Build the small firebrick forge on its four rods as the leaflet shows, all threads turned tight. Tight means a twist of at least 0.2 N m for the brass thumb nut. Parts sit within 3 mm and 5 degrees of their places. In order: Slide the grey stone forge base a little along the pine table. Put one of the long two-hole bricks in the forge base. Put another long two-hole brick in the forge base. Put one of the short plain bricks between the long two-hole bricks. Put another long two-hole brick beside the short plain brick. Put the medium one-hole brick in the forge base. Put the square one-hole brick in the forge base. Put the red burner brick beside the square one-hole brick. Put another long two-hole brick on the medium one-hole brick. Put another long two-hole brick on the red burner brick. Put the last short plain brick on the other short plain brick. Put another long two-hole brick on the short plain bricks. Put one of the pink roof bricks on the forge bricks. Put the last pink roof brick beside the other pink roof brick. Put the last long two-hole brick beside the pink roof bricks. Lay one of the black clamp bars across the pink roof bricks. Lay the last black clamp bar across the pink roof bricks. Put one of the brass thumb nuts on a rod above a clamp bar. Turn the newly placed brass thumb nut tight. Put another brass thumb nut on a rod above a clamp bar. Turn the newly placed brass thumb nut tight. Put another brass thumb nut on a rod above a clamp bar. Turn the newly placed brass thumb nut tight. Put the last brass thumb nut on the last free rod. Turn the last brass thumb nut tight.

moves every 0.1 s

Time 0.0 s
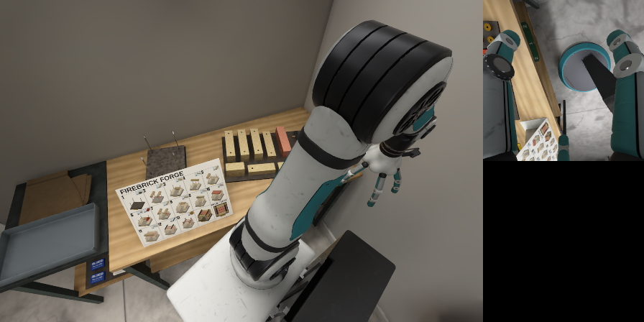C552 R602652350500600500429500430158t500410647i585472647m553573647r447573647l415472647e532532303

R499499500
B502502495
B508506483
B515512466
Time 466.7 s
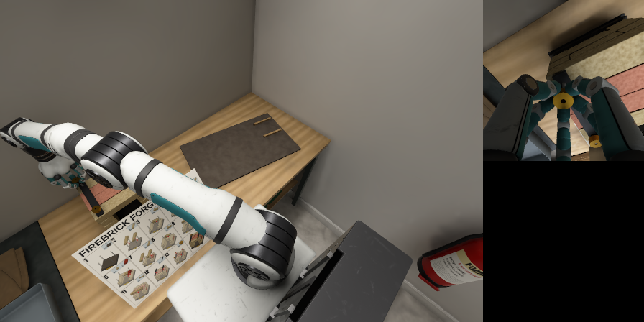C552 R342672363500600500580500441021t500481646i517494646m511515646r490514646l483494646e434589322

hold
R503502501
R503504501
R502505500
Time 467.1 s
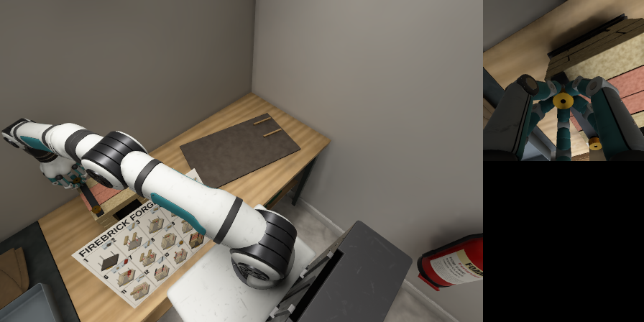C552 R342674363500600500580500441021t500481646i517494646m511515646r490514646l483494646e434589322

R502505500
Rt501511494i485505491m492487491r507488492l513505492
hold
hold
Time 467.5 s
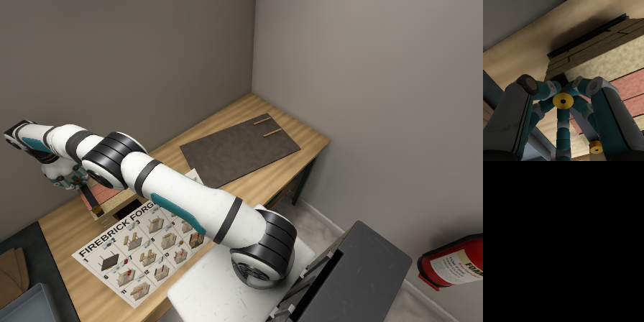C552 R342675363500600500580500441021t500481646i517494646m511515645r489514646l483494646e433590322

R502501499
R502504499
R502506500
R501505500
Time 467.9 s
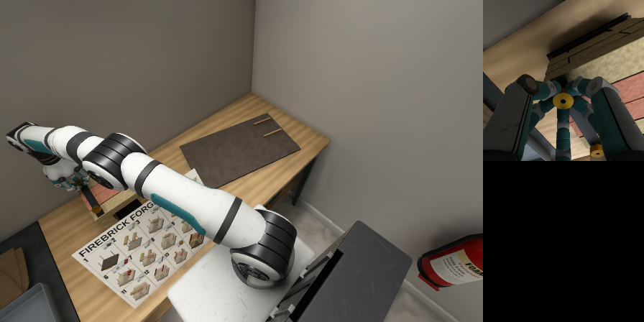C552 R342677363500600500580500441021t500481646i517494646m511515645r489514646l483494646e433590322

hold
R502500500
hold
hold
R502500500500522500500
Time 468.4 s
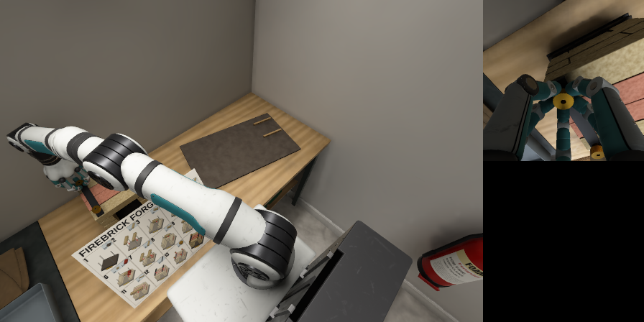C552 R342677363500600500578500438021t500481646i517495646m511515645r489514646l483494646e433591322

R502500500500544500500
R502500500500553500500
R502500500500554500500
R502500500500555500500t501510495i484504491r508488493l512505494
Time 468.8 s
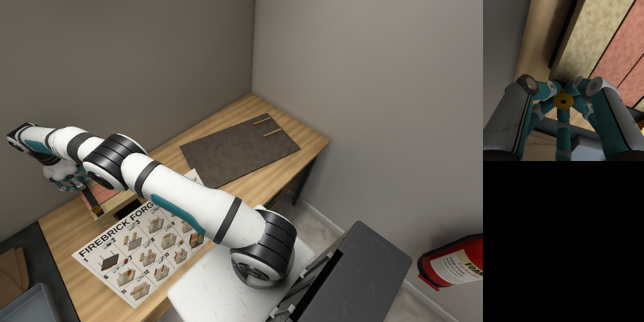C552 R342677363500600500523500403021t500481646i517495646m511515645r489514646l483494646e433591322

R502500500500555500500
R502500500500555500500
R502500500500555500500
R502500500500555500500
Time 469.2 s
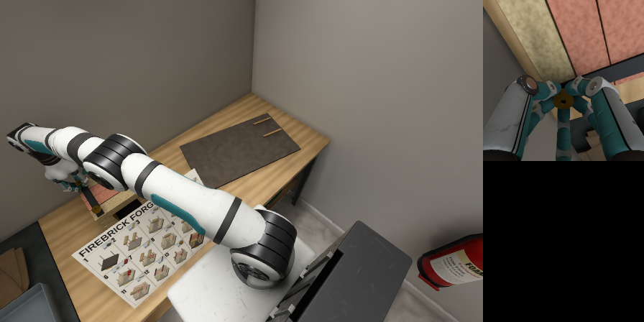C552 R342677363500600500438500422021t500481646i517494646m511515645r490515646l483495646e433591322

R502500500500554500500
R502500500500554500500
R502500500500555500500
R502500500500555500500
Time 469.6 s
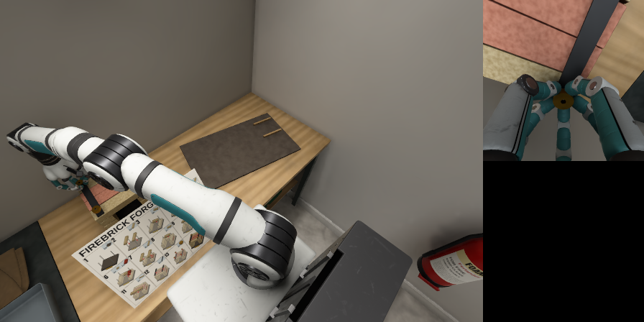C552 R342677363500600500401500490021t500481646i517494646m511515645r490515646l483495646e433591322

R502500500500555500500
R502500500500554500500
R502500500500554500500
R502500500500555500500
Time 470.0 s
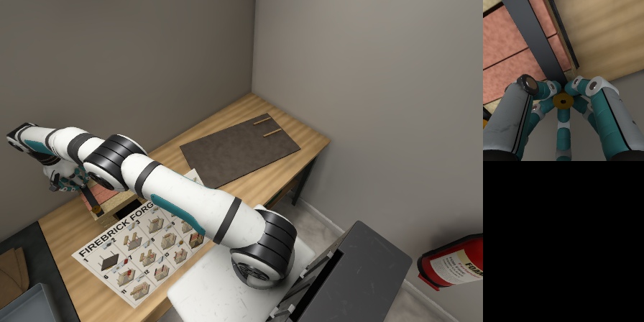C552 R342677363500600500417500555021t500481646i517494646m511515645r490515646l482495646e433592322

R502500500500555500500
R502500500500555500500
R502500500500554501500
R502500499500554501500t501511494i485506491r507487492l513504493
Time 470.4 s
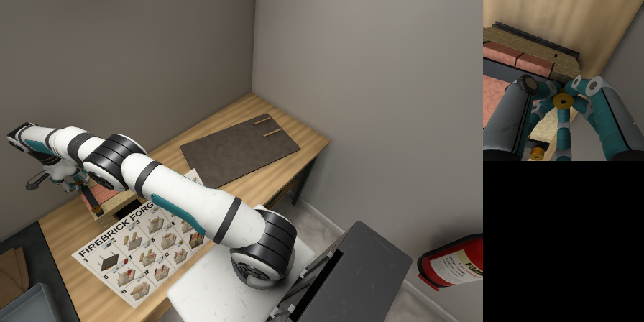C552 R342678363500600500491500600021t500481646i517494646m511515645r490515646l482495646e433592322

R502500499500555500500
R502500500500555500500
R502500500500554500500
R502500500500554500500
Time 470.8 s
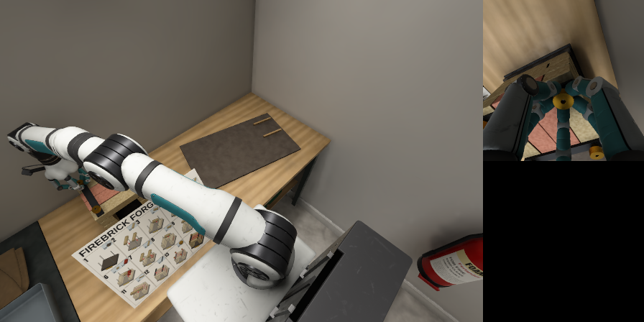C552 R342678363500600500566500575021t500481646i517494646m511515645r489514646l483494646e433591322

R502500499500554500500
R502500499501554500500
R502500499501554500500
R502500500500554500500
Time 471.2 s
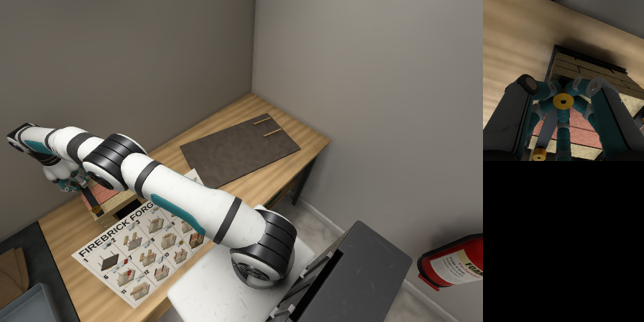C552 R342678363500600500600500506021t500481646i517494646m511515645r489514646l483494646e433591322

R502500500500540500500
R502500500500519500500
hold
hold
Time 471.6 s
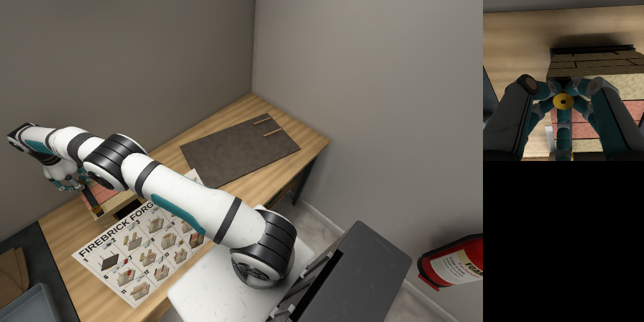C552 R342678363500600500598500479021t500481646i517495646m511515645r489514646l483494646e433591322

Rt501508496i489503494m495491495r505491495l509503495
Rt500502499i497501499m498497499r502497499l503501499
R502500500500499500500t500499500i501500500m500501500r500501500l499500500
hold
R502501500500498500500t500499500m501500500r499501500l499500500
R502500500500494500500i501500500m501500500
R502500499500476500500t500497500i503499500m502502500r498502500l497499500
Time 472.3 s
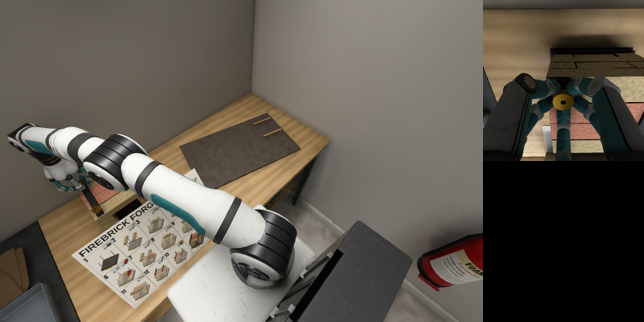C552 R342678363500600500598500482025t500479646i519494646m512517646r488516647l481493646e433592322

R502499499500457500500t500496499i504498499m503504499r498503499l496499499
R502498500500447500500t500497500i503499500m502503500
R502497500500446500500t500499500m501501500
R502498500500446500500t500499501i502499501m500501501r498502501l498499501
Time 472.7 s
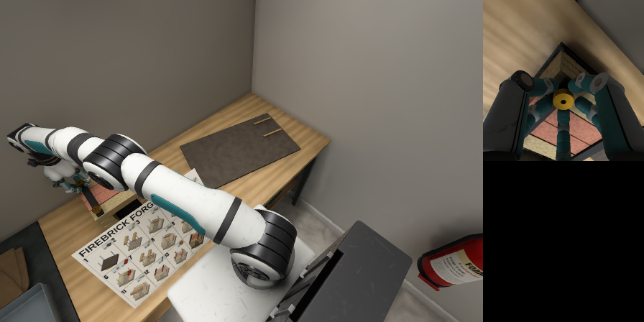C552 R342678363500600500581499558032t500476646i522493646m514519646r486519646l477492645e433591322

R501499500499446500500m500501501
R502499500499446500500t500499501i502499501m501501501r499502501
R502499500500447500500t500499500
R502498500500447501500l499500500
